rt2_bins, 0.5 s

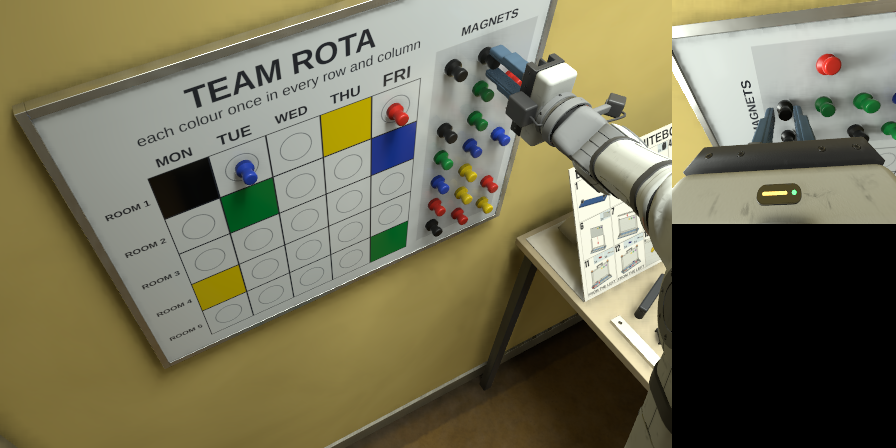R 702 -61 1347, 94 34 -1, -1 1 -100, 27. Camera 19 246 1880, 63 -5 -78, -13 -99 -4

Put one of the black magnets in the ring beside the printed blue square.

0 126 127 128 128 128 128 254
